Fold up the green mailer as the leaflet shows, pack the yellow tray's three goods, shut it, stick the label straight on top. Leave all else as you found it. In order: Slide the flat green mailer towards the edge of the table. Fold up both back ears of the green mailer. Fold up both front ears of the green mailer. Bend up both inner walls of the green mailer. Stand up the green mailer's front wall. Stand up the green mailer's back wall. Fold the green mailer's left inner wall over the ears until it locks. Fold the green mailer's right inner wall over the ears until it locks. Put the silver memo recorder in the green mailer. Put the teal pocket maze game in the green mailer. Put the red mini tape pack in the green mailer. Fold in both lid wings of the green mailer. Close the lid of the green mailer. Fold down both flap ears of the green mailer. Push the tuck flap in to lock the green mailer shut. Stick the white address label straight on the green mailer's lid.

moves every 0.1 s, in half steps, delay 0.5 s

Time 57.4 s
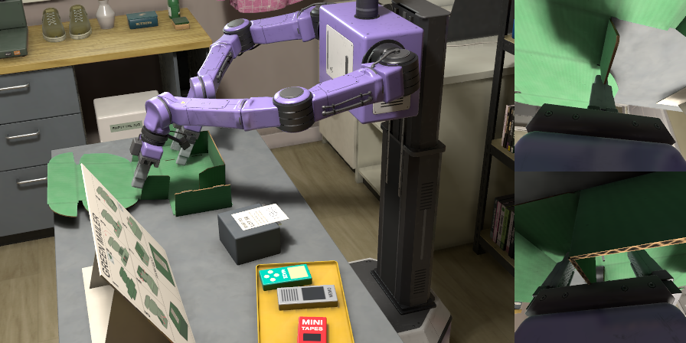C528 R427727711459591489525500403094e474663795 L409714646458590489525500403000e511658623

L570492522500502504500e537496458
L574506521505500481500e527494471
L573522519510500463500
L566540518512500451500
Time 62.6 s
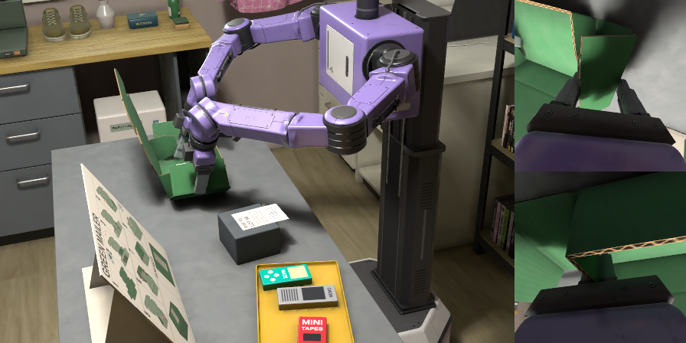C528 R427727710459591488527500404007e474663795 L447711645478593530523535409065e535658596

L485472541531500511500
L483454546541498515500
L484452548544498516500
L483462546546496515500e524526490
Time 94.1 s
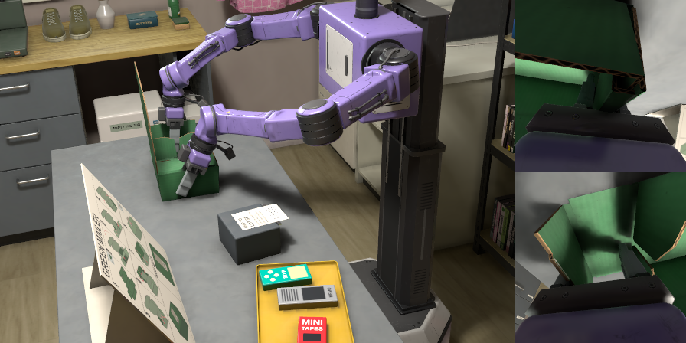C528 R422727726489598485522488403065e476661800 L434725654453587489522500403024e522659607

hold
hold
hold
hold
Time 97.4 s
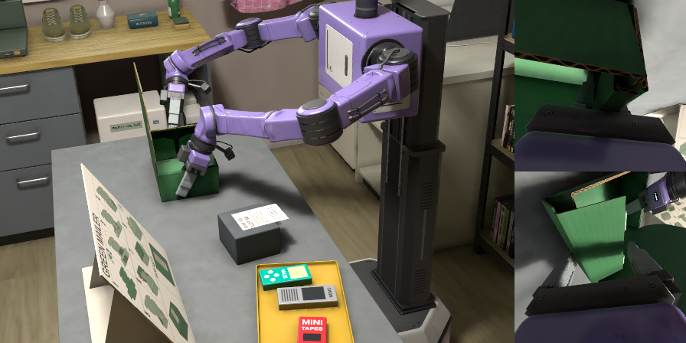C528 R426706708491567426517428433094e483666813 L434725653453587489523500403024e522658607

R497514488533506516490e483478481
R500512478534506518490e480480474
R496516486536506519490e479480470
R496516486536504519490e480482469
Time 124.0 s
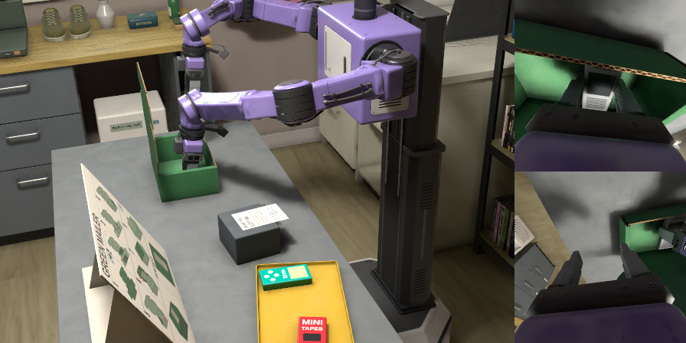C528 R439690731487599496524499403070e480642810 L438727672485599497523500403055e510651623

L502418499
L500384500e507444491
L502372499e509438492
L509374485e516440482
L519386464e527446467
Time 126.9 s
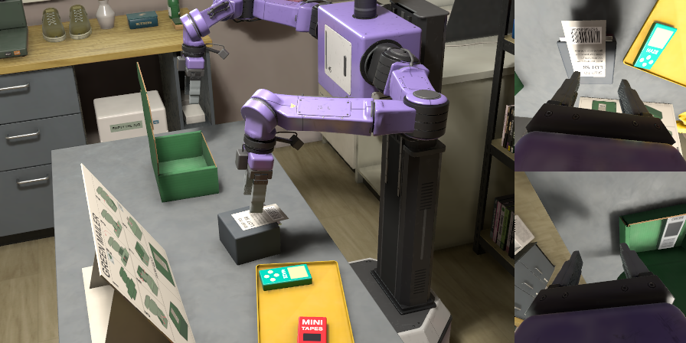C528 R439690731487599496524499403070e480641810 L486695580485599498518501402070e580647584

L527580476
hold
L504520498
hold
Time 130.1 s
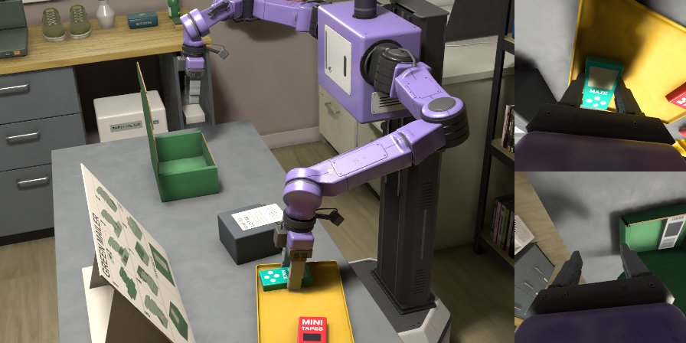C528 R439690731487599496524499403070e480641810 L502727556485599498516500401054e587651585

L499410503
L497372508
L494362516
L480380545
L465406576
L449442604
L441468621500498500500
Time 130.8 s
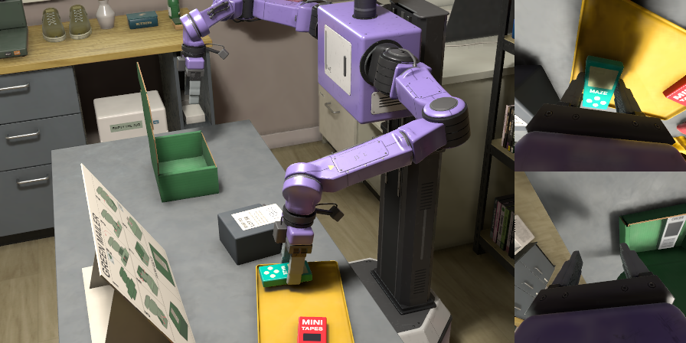C528 R439690731487599496524500403070e480641810 L502719556485599498516500401054e589651585

L438484631
L439492632
L439494632500498500500e434486493
L437496633e428484498
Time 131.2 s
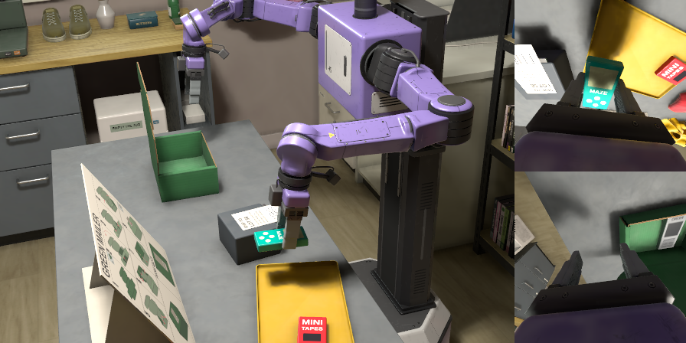C528 R439690731487599496524499403070e480641810 L500702562485599498517500401054e589650585

L438496635502498499500e416488501
L438496635e409484506
L438496635
L438496635501498502500
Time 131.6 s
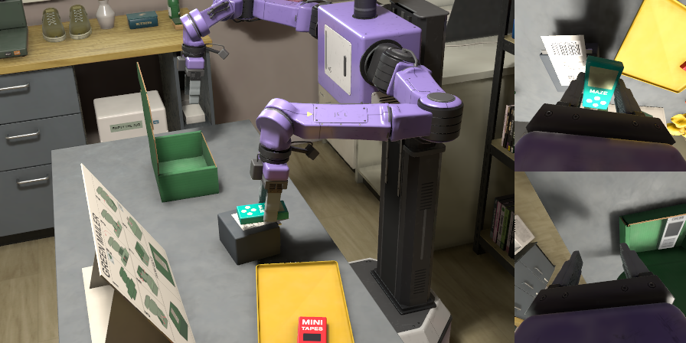C528 R439690731487599496524499403070e480641810 L489698584485599497518500402054e580647584

L437496633
L439494632
L439496632500498500500e394478541
L437494633e391480551
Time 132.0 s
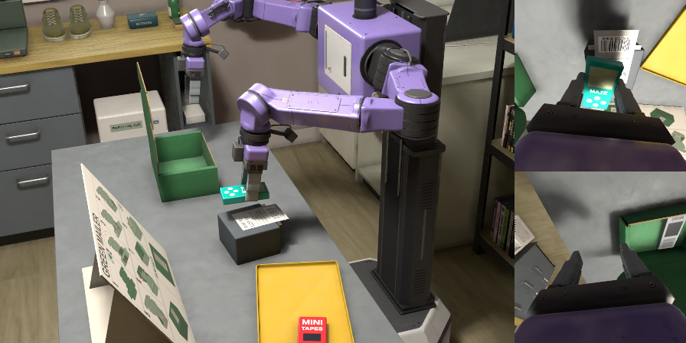C528 R439690731487599496524499403070e480641810 L479697605486599497519500402054e566644584

L437494633e389480562
L437494633501498502500e394480569
L437494633501498502500e398480578
L437494633e403486584
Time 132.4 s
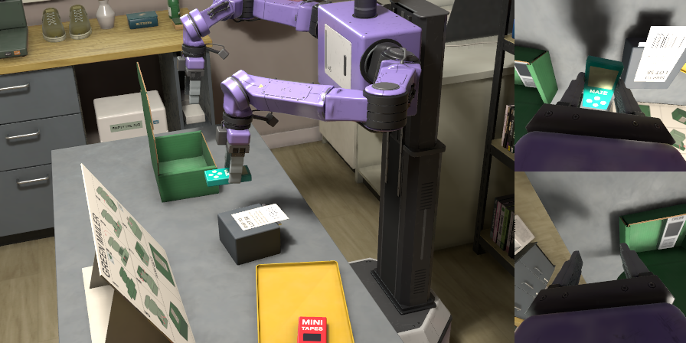C528 R439690731487599496524500403070e480641810 L470697623485599497520500402054e553641588

L437494633501498502500e407488594
L437494633e411492603
L437494633501498502500e419492611
L437496633e426500616
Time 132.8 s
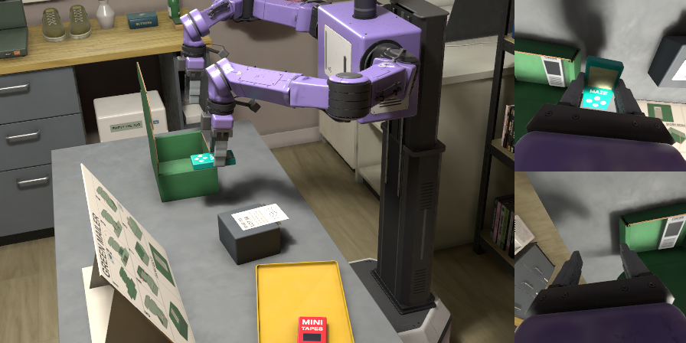C528 R439690731487599496524500403070e480641810 L459697647486599497521500402054e531637600

L437496633501498502500e435504623
L440496625e443508626
L457496592
hold
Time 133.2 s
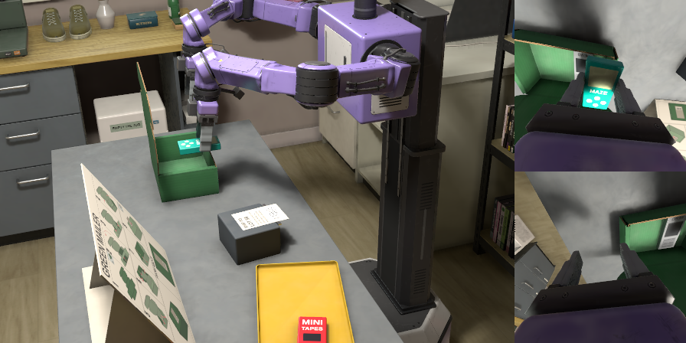C528 R439690731487599496524500403070e480641810 L449696668486599496522500402054e517635616

hold
hold
hold
hold
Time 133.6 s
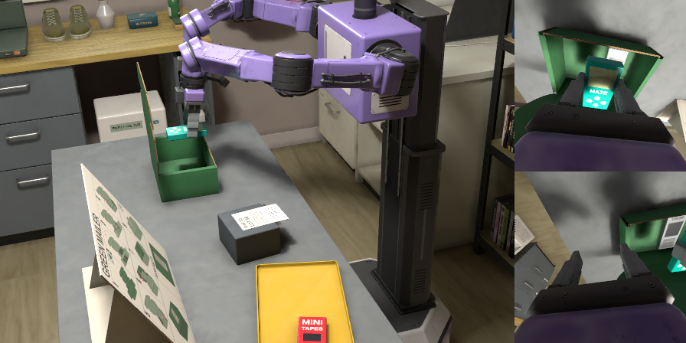C528 R439690731487599496524499403070e480641810 L439695689486599496523500403054e507636635

hold
hold
L499500498
hold
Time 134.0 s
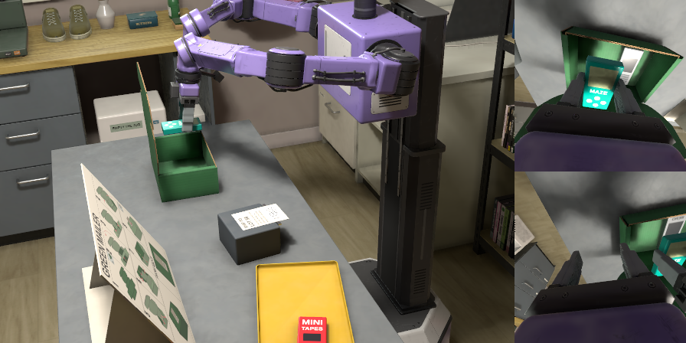C528 R439690731487599496524499403070e480641810 L437695693485599496523500403054e506636637

hold
hold
L488534498
L479572496
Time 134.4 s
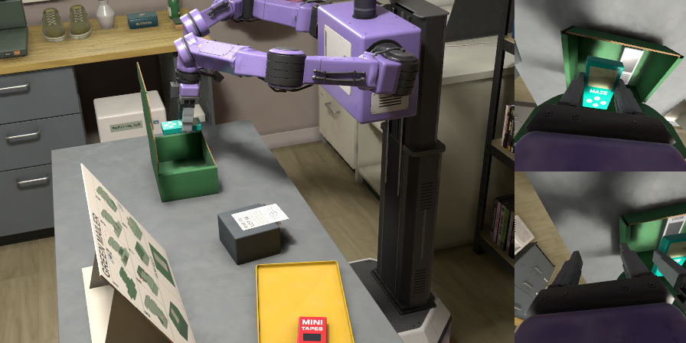C528 R439690731487599496524499403070e480641810 L437695693485599497523500403054e506636637

L479606496e487558516
L484618498e490566513
L493618499e491568510
L498612501
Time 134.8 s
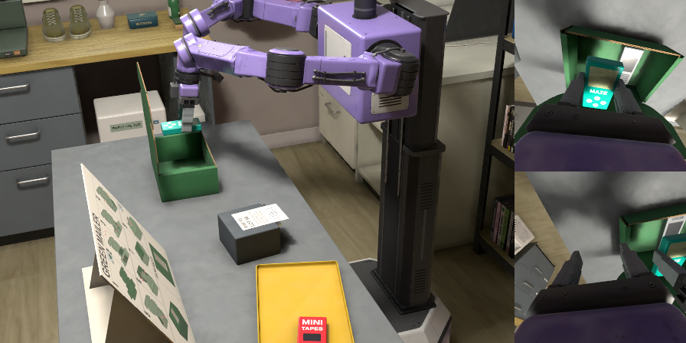C528 R439690731487599496524499403070e480641810 L437695693485599497523500403054e506636637

L502592499
L503566501
L500538500
hold
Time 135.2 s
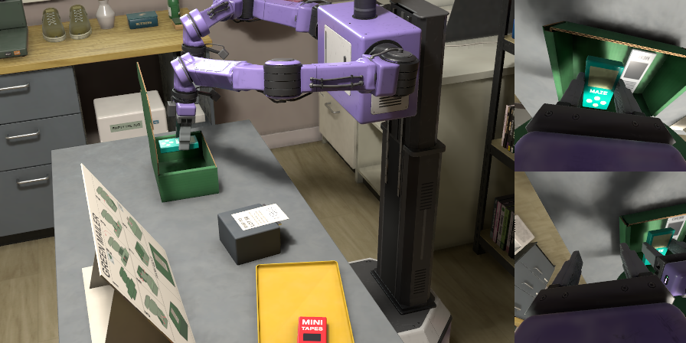C528 R439690731487599496524499403070e480641810 L433711692486599497523500403054e505643639

hold
hold
hold
L500500500500500500516
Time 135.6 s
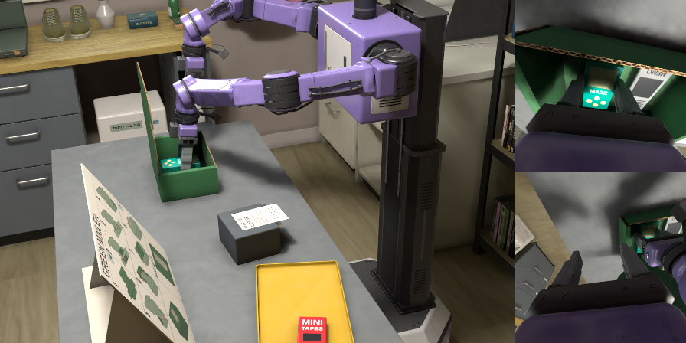C528 R439690731487599496524499403070e480641810 L434725692485599497523500403054e504651641

hold
hold
hold
L502478499
L502438499e501474491
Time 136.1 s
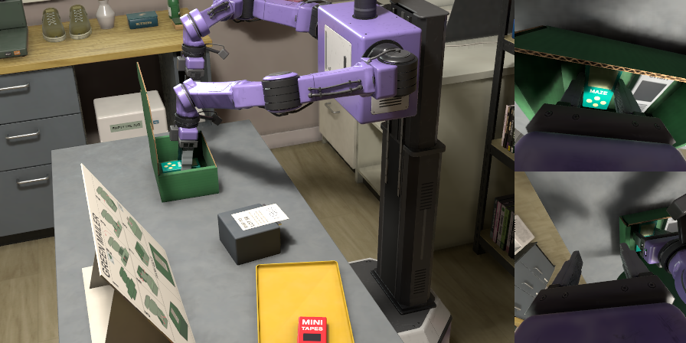C528 R439690731487599496524499403070e480641810 L433727692485599497523500403059e504652642

L500398500e505454485
L500374500e504440490
L504370490500498500500e508432483
L512376473500494500500e513434470
L525402442500488500500e525442442
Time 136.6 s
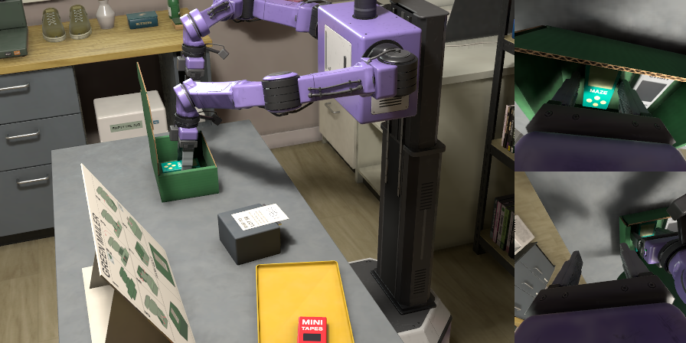C528 R439690731487599496524499403070e480641810 L433726692485599497523500403070e504652642

L540438409498482501500e538456415
L551470380498476501500e551468394
L558490367498474501500e561476387
L561498361498472501500e570484388
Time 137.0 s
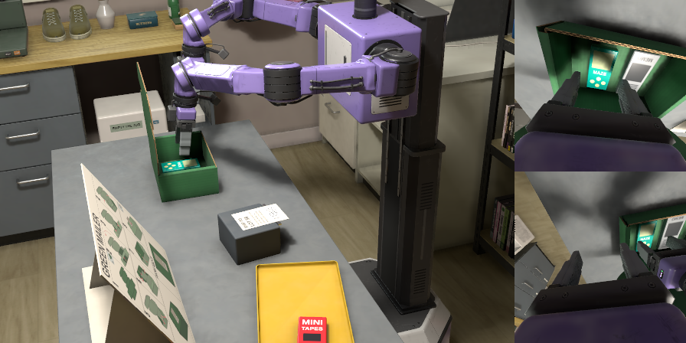C528 R439690731487599496524499403070e480641810 L434707692485599497524500403070e505641638

L562500361497472499500e577490394
L562502359496472500500e579494404
L562502359496472500500e584498410
L562502359496472502500e589500417
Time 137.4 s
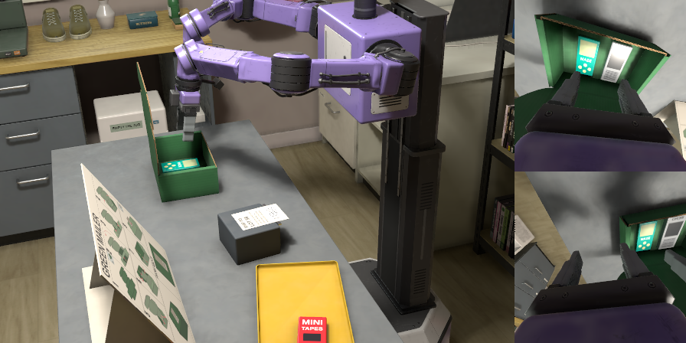C528 R439690731487599496524499403070e480641810 L438696681484599495531500405070e510636628

L560502359498472501500e593506422
L560502359498472501500e594508430
L562502361498472501500e595512438
L562502361496472502500e599518443
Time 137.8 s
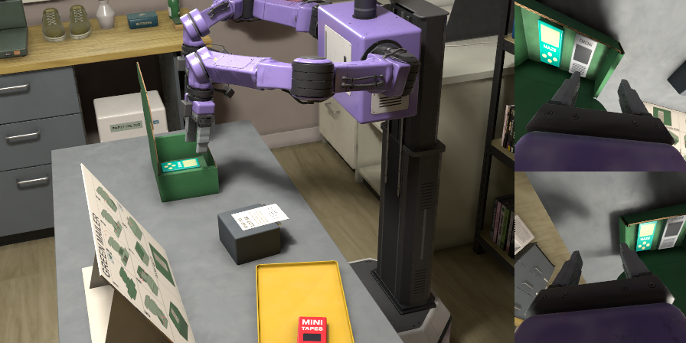C528 R439690731487599496524499403070e480641810 L449696656484598491546499411070e524633607

L562500361496472502500
L560500359496472502500
L560500359497472499500
L561502361497474499500
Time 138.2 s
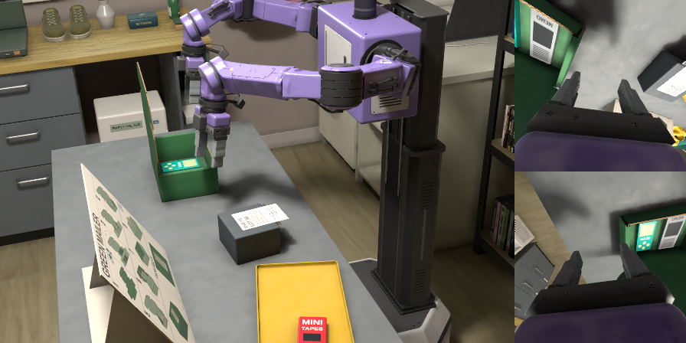C528 R439690731487599496524499403070e480641810 L458696634485598488559499419070e539634595

L561500361496474502500e582530478
L561500361496472502500
L561500361496472502500
L561500361496472502500
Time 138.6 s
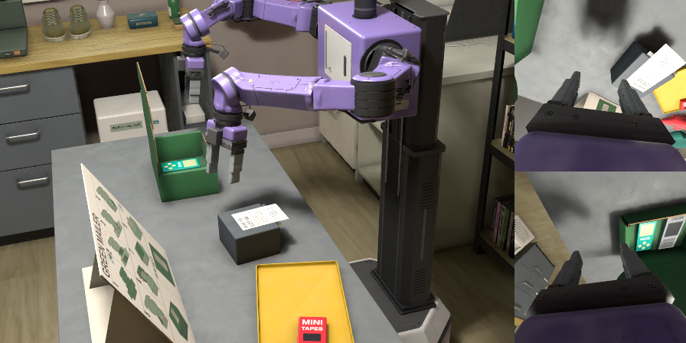C528 R439690731487599496524499403070e480641810 L468696612486598484571499429070e555637588

L561500361496472502500
L561498361496472502500
L561498361496472502500
L561500363496474502500
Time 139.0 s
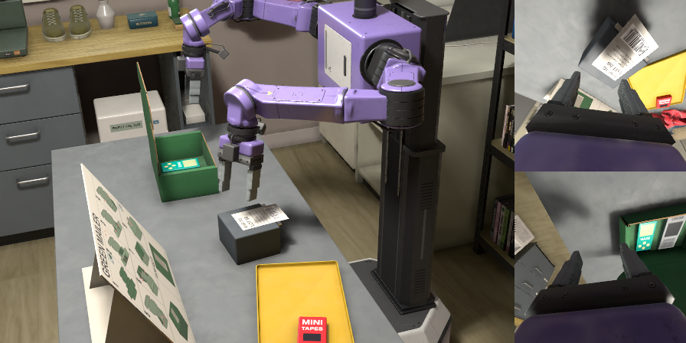C528 R439690731487599496524499403070e480641810 L477696590488597481580499441070e568642584

L559498362496474502500
L559498362496474502500
L559498362496472502500
L561500361496472502500
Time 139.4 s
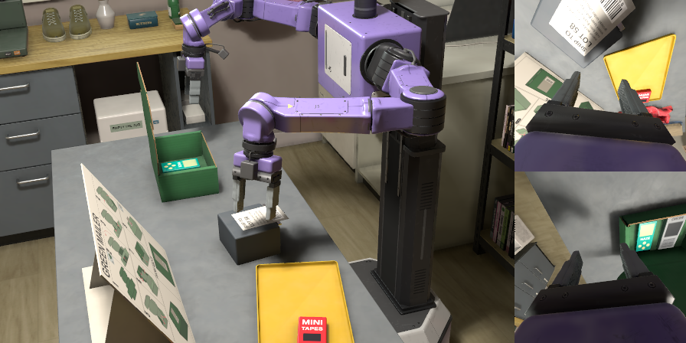C528 R439690731487599496524499403070e480641810 L487696568490597478589499454070e577645584

L561500361496472502500
L557506363496474502500
L554516366496474502500
L542542378496480502500e452502499
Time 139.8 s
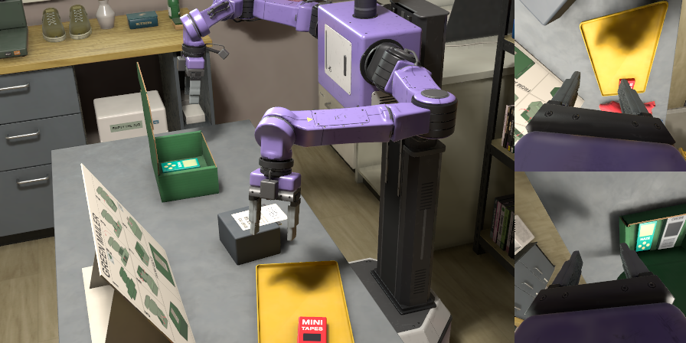C528 R439690731487599496524499403070e480641810 L495695548492597476594499465070e581646584

L527576400496486502500
L511584428
L502564458
hold
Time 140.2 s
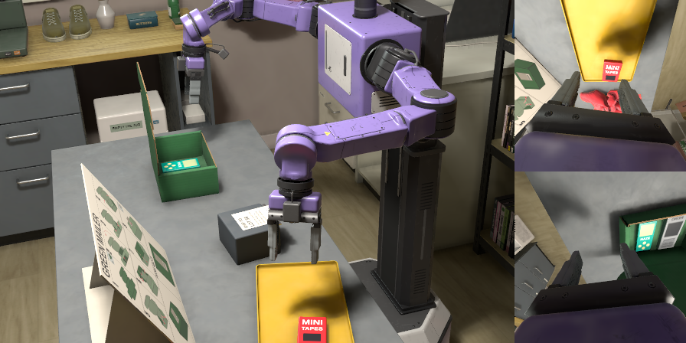C528 R439690731487599496524499403070e480641810 L506696524495596473598500482070e578645584

hold
hold
hold
hold
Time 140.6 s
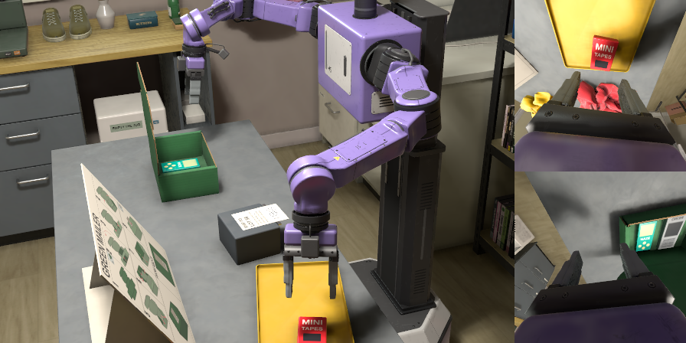C528 R439690731487599496524499403070e480641810 L511705509497596473599500489070e571646584

hold
L503532512
L506562524500502500500
L506580525
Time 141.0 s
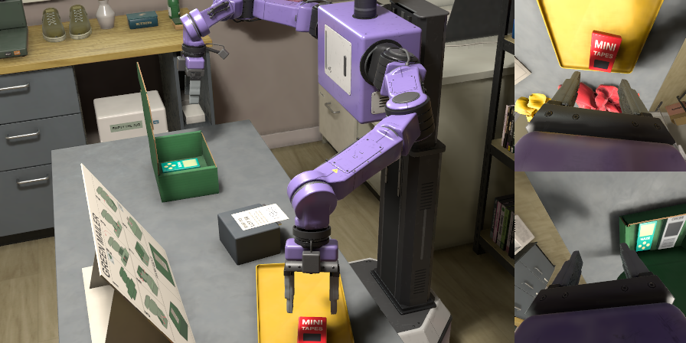C528 R439690731487599496524499403070e480641810 L510709507497596472599500489070e568647584

L505578522500504500500
L504566514
L501554508
L500534504
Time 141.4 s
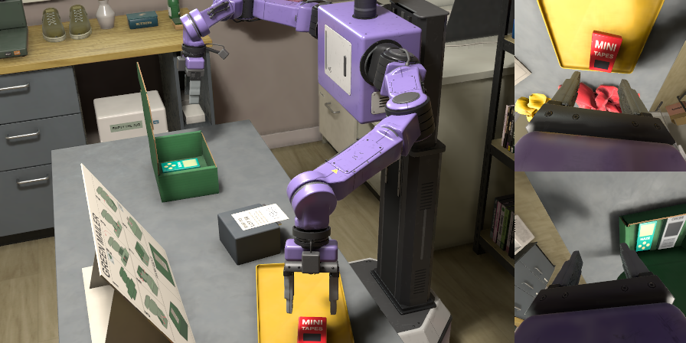C528 R439690731487599496524499403070e480641810 L510711508497596472599500489070e570648584

hold
L500506500
hold
hold
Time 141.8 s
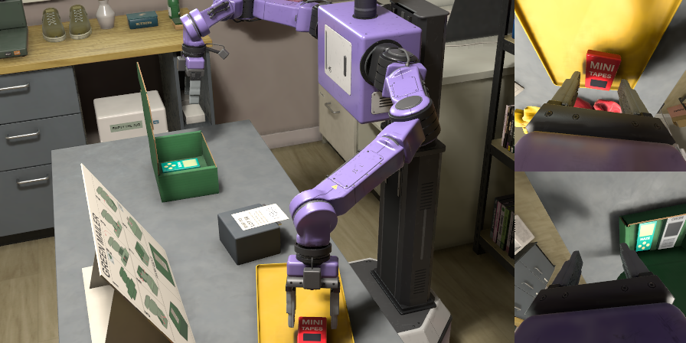C528 R439690731487599496524499403070e480641810 L511723511497596471599500488070e571650584

L500500500500500500497
hold
L500500500500500500497
hold
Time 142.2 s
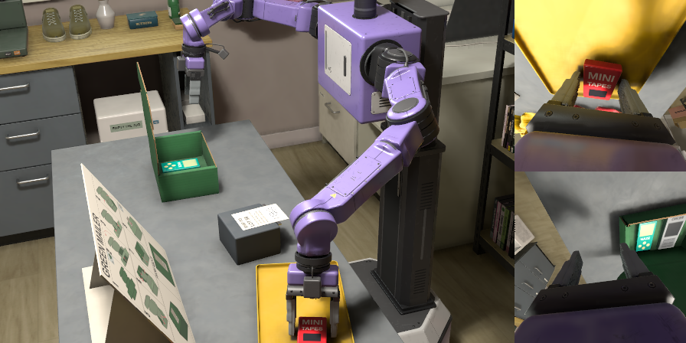C528 R439690731487599496524499403070e480641810 L511726511496596472599500488070e570650584

L500498500500500500497
hold
L500498500500500500497
hold
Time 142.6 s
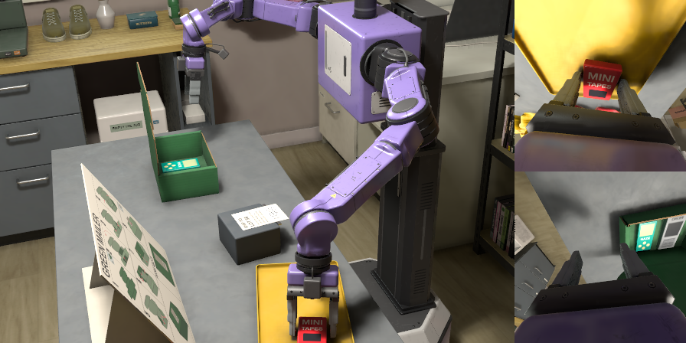C528 R439690731487599496524499403070e480641810 L511726511496596472599500488064e570650584

L500500500500500500497
hold
L500500500500500500497
hold
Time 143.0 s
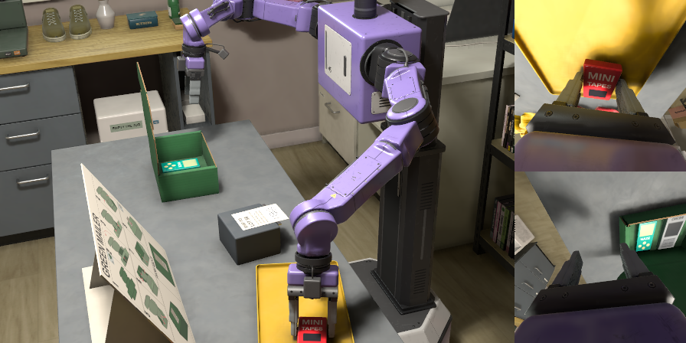C528 R439690731487599496524499403070e480641810 L511726511496596472599500488058e570650584

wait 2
L500454500
L501410502
L499372507
L495364519500504500500
L482382549500510500500
L466410579500516500500
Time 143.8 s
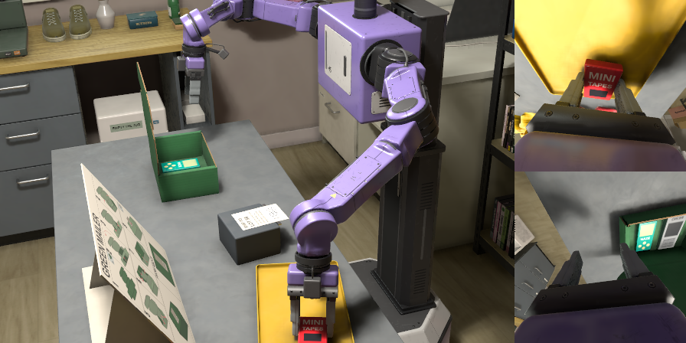C528 R439690731487599496524499403070e480641810 L511726511496596472599500488055e570650584

L455446608500520500500
L448470624500524500500
L446486634500526500500
L443494637500528500500
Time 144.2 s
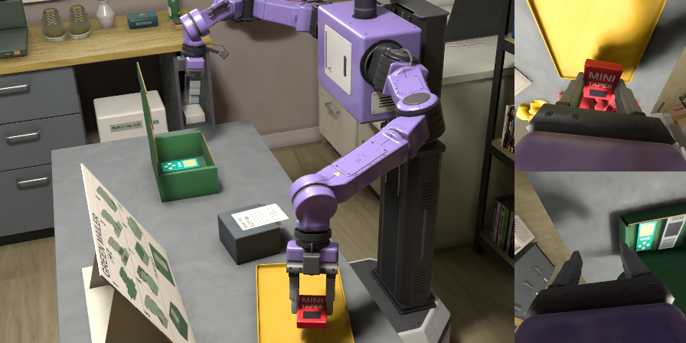C528 R439690731487599496524499403070e480641810 L511708512496596472599501487055e576646584

L443498637502528499500
L442498640502528499500
L444498639502528499500
L444498639502528499500
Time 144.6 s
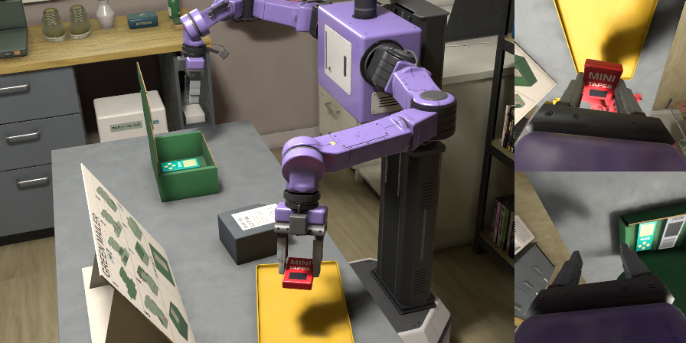C528 R439690731487599496524499403070e480641810 L505699526493596472597501478055e581647584

L444498639502528499500e470492495
L444498639502528499500
L444498639502528499500
L443498637500528500500
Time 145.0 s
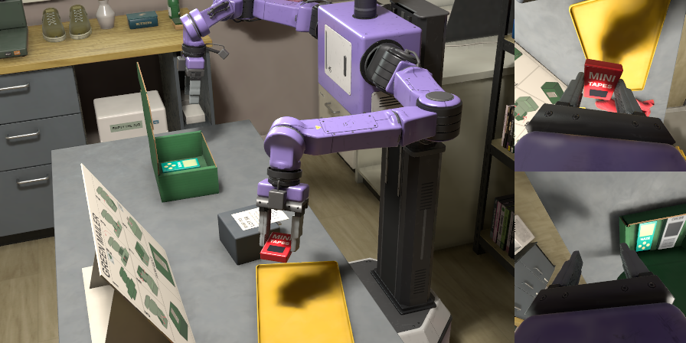C528 R439690731487599496524499403070e480641810 L495698550488596473592500462055e582647584

L443498637500528500500
L443498637500528500500
L445498636503528501500e424480511
L445498636503528501500
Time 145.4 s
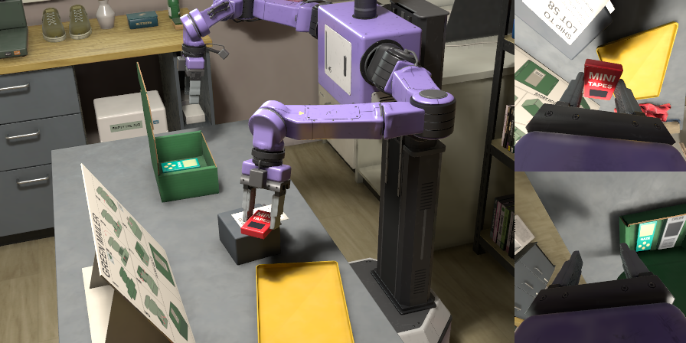C528 R439690731487599496524499403070e480641810 L487698569485596475586500450055e579646584

L445498636502528499500
L445496636500528500500
L445496636500528500500
L445496636501528502500e408480539
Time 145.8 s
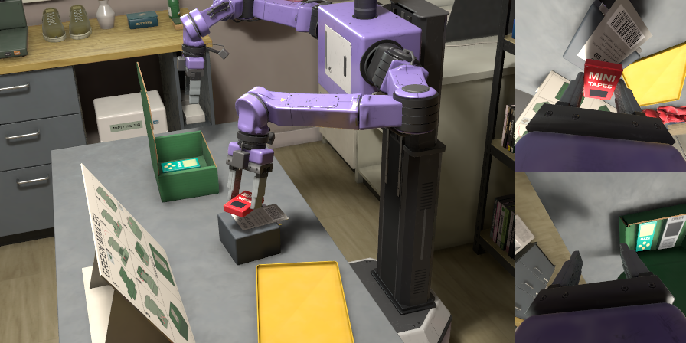C528 R439690731487599496524500403070e480641810 L478697590482596477578500437055e569642584

L445496636501528502500e405482547
L445496636503528501500e408490550
L445496636502528499500e406488560
L445496636500528500500e408490565
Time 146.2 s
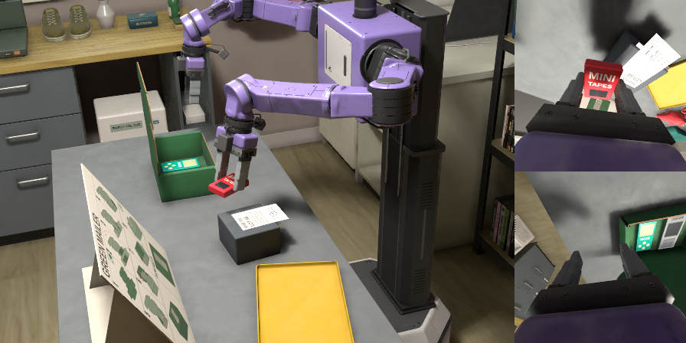C528 R439690731487599496524500403070e480641810 L468697615479596481566500425055e552637588

L445498636500528500500e409492573
L445498636501528502500e414498578
L445496636501528502500e419500585
L444496635501528502500e425502589
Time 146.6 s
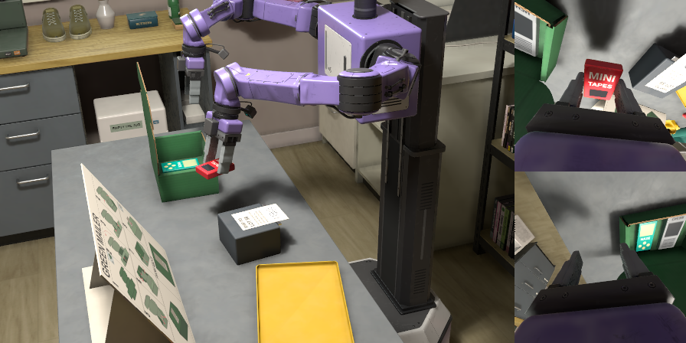C528 R439690731487599496524500403070e480641810 L460696633476596484555500417055e541635594

L444496635501528502500e428506596
L446496629501526502500e436512595
L460496595501520502500e456510571
L477498553
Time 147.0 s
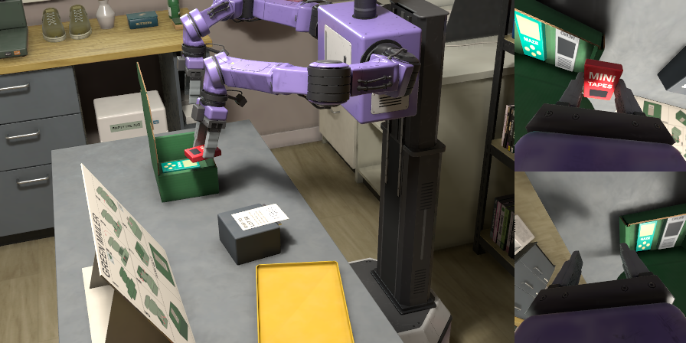C528 R439690731487599496524499403070e480641810 L450696658474596488540500408055e523633609

L491498519
hold
hold
hold
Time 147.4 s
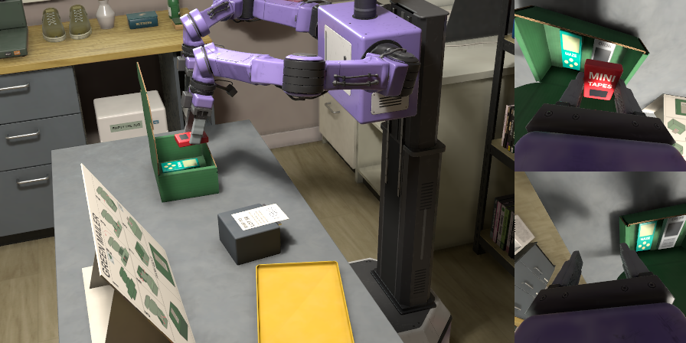C528 R439690731487599496524499403070e480641810 L441696679473596492526500404055e512634623

L482540494
L467582490
L467622490e483564516
L477632492e486572513
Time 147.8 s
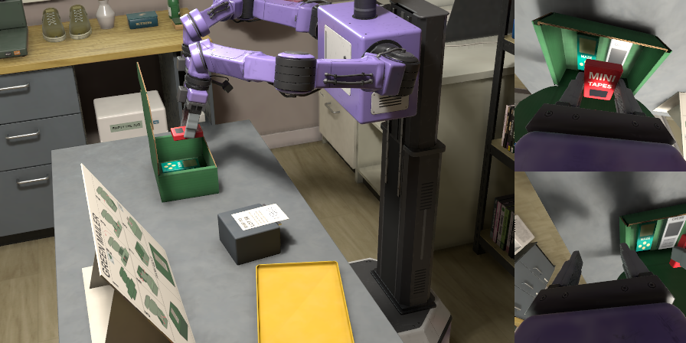C528 R439690731487599496524499403070e480641810 L439695683472596493523500403055e511635625

L491616495e489566509
L499586498
L502550499
hold
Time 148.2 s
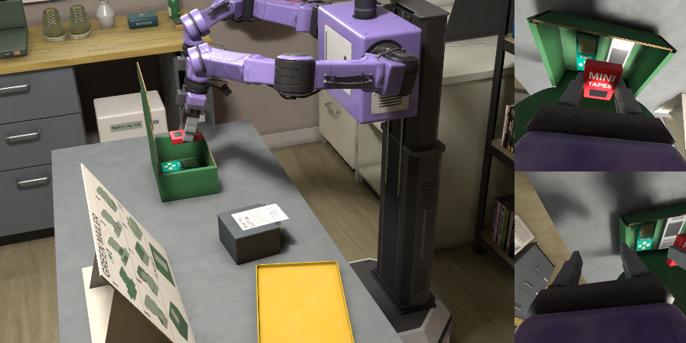C528 R439690731487599496524499403070e480641810 L436702683472596493523500403055e509639627

hold
L500502500
hold
hold
